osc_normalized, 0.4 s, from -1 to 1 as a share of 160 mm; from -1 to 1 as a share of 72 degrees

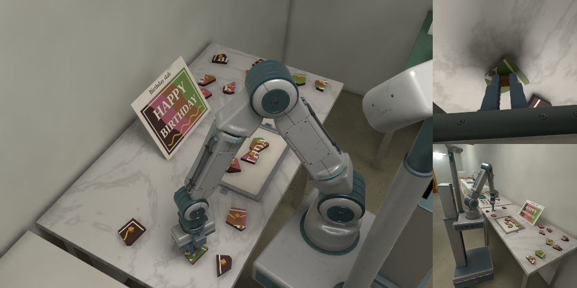R 333 266 32, 0 0 -100, -35 -94 0, 12. Base. Camera -106 705 1124, 43 -53 -73, -78 -63 0

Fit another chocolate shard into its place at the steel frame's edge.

[0.052, -0.267, 0.253, 0.000, 0.000, 0.000, 0.79, 0.000, 0.000, 0.000]
